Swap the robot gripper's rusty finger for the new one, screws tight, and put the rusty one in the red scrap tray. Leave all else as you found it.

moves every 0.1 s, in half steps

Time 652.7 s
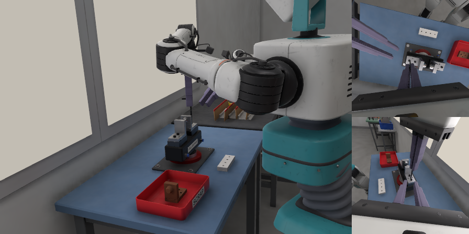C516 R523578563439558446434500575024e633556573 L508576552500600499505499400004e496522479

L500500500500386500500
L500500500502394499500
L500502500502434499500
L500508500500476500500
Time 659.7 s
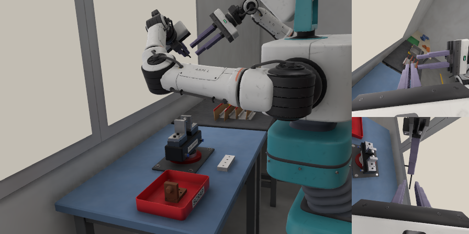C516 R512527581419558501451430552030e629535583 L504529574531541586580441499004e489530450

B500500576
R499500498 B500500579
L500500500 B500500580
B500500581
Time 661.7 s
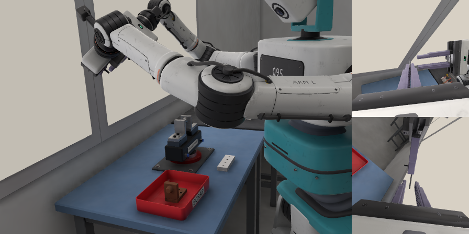C516 R445527493438558447429430506030e528535570 L444529483466541585561441553004e517530377

hold
L500500500500500500500
hold
hold
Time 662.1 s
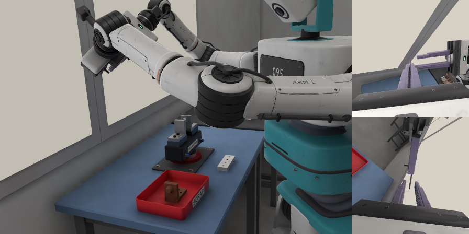C516 R445527493438558447429430506030e528535570 L444529483467541585561441553004e517530378

R497502497 L500500500
R494506494
R489510491
R486514488
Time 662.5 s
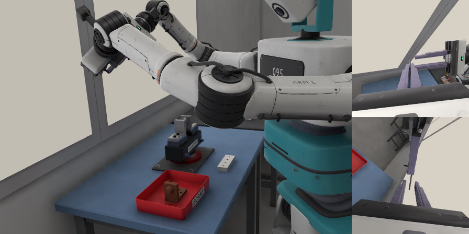C516 R443529492438558447429430506030e527535570 L444529483466541585561441553004e517530378

R484514484
R485514486
R488510489
R491506492499500498500
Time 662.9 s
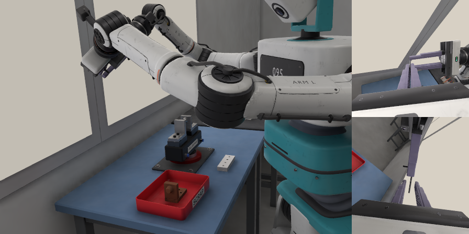C516 R440531489438558447429430506030e525536568 L444529483466541585561441553004e517530378

R495504497
hold
hold
hold
R502500499500500500470
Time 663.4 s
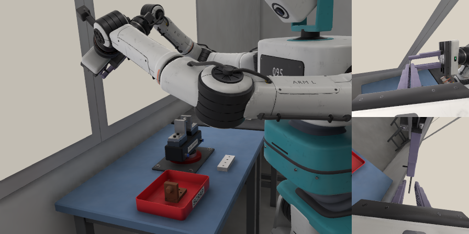C516 R440531489439559447428431506030e524536568 L444529483467541585561441553004e517530378

hold
R500500500
hold
hold
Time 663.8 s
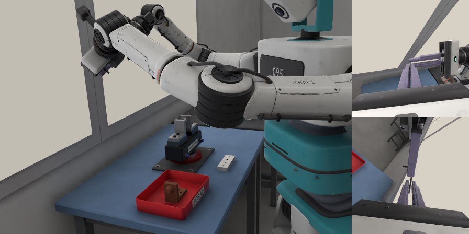C516 R440532489439559447428431506005e524536568 L444529483467541585561441553004e517530378

hold
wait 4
L500500500500500500536
hold
hold
